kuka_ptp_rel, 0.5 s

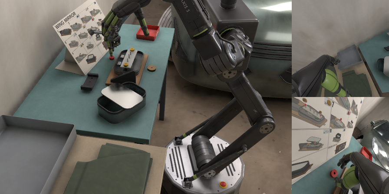R joints 96 32 -124 79 -103 89 -39, 533 -322 871, -1 0 -100, -5 -100 0, 35, tips 14 22 124, 24 72 125, 7 72 125, -10 40 66, -21 39 59. L joints 126 54 -68 75 84 -110 19, 460 382 1353, 0 0 -100, -100 0 0, 96, tips 15 12 123, 21 -106 124, 4 -106 125, -13 -107 122, -28 -104 102. Torso joints 428. Base. Camera 480 1217 1791, -7 -77 -63, -100 9 1

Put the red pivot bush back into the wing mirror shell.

R: PTP_REL {A1 -0.66, A2 -0.19, A3 -0.12, A4 -0.43, A5 -0.25, A6 -0.50, A7 0.15}
R: GRIP(34.6)
